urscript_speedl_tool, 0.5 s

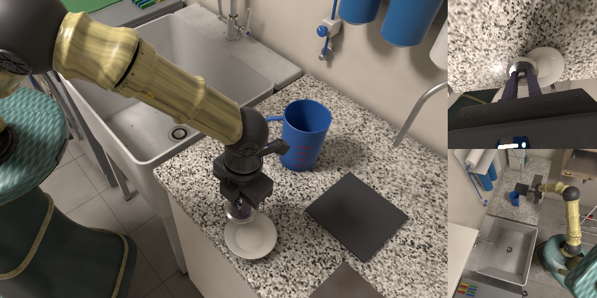R 27 626 363, 0 100 0, 71 0 -70, 19. Camera 1005, -1 78 63, 100 1 0

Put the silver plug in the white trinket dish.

speedl(in_tool([-0.027, 0.086, 0.029, 0.00, -0.01, -0.01]), a=5)
rq_move(255)
